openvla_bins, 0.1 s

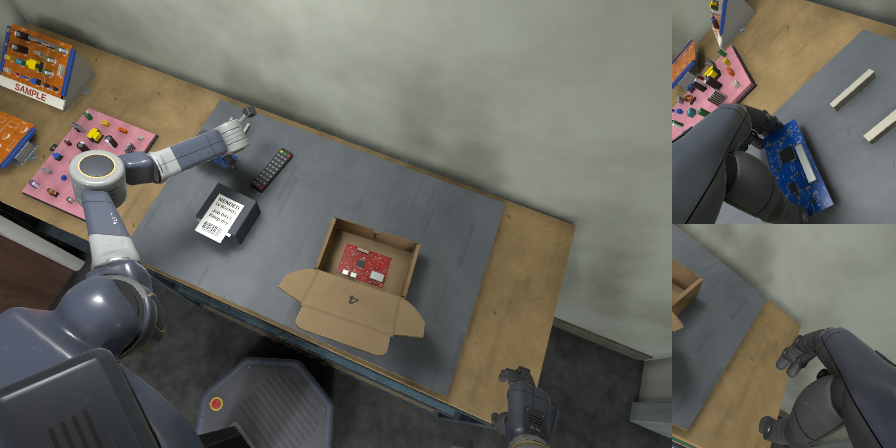R 295 309 756, 5 26 96, 39 -89 22, 52, tips 15 13 125, 24 80 125, 7 80 125, -10 41 66, -22 39 60. L -337 -193 1215, -2 37 93, 85 49 -18, 96, tips 15 10 124, 21 -104 125, 4 -101 126, -12 -96 122, -27 -96 106. Base. Camera 1949, 0 -38 -93

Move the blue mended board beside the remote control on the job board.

128 128 128 128 128 128 138 128 128 128 128 128 128 128 128 128 128 128 128 128 128 128 128 127 124 128 128 128 220 128 128 128 128 128 128 128 128 128 128 128 128 128 128 128 128 128 128
